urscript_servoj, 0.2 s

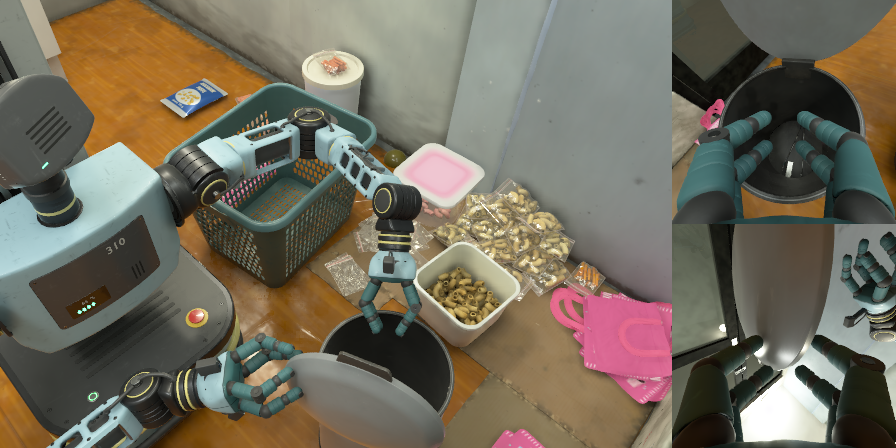R joints 70 34 -86 124 -38 -40 3, 472 99 517, 63 74 26, -72 67 -18, 49, tips 19 -29 131, 19 36 131, -19 20 129, -19 -20 129. L joints -8 81 16 111 113 -58 42, 494 312 405, 49 -58 -65, -83 -54 -13, 26, tips 19 21 131, 19 -21 131, -19 -21 131, -19 21 131. Torso joints 50. Camera 758 -119 1241, -45 48 -75, 72 69 2
servoj([1.2137, 0.6000, -1.5047, 2.1630, -0.6684, -0.7035, 0.0528]) # right
rq_move(144) # right
set_thumb([0.019, -0.029, 0.131]) # right
set_index([0.019, 0.036, 0.131]) # right
set_middle([-0.019, 0.020, 0.129]) # right
set_ring([-0.019, -0.020, 0.129]) # right
servoj([-0.1464, 1.4178, 0.2765, 1.9307, 1.9642, -1.0171, 0.7332]) # left
rq_move(196) # left
set_thumb([0.019, 0.021, 0.131]) # left
set_index([0.019, -0.021, 0.131]) # left
set_middle([-0.019, -0.021, 0.131]) # left
set_ring([-0.019, 0.021, 0.131]) # left
set_torso([0.050])

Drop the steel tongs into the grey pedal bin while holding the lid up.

servoj([1.3286, 0.5502, -1.5661, 2.1647, -0.5120, -0.7383, -0.1093]) # right
rq_move(130) # right
set_thumb([0.019, -0.035, 0.131]) # right
set_index([0.019, 0.034, 0.131]) # right
set_middle([-0.019, 0.032, 0.131]) # right
set_ring([-0.019, -0.030, 0.131]) # right
servoj([-0.1627, 1.2995, 0.5022, 1.8250, 1.9440, -1.2943, 0.6789]) # left
rq_move(104) # left
set_thumb([0.019, 0.046, 0.131]) # left
set_index([0.019, -0.046, 0.131]) # left
set_middle([-0.019, -0.046, 0.131]) # left
set_ring([-0.019, 0.046, 0.131]) # left
